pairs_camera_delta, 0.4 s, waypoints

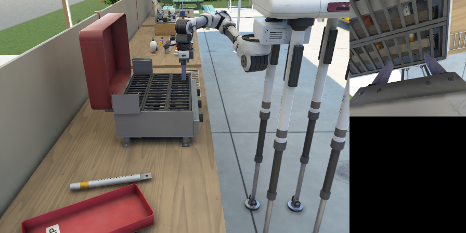R 45 -207 1452, 2 89 46, 4 -46 89, 83. Base. Camera 674, -3 -89 -45

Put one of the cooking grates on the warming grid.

position x=-22 y=+51 z=-102 rotation rx=-0.3 ry=+0.0 rz=+0.1 | base forward=+0 left=+0 turn_left=+0.0
